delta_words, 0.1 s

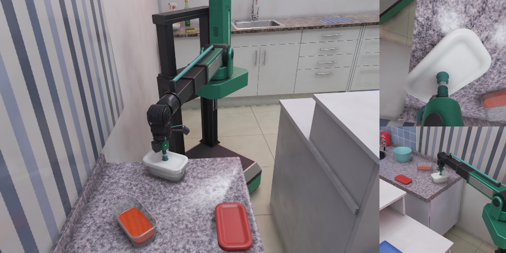R -132 605 829, 0 100 0, 53 0 -85, 0. Camera 673, -3 49 87, 100 6 0

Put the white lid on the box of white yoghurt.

R down 7 tipaway 0
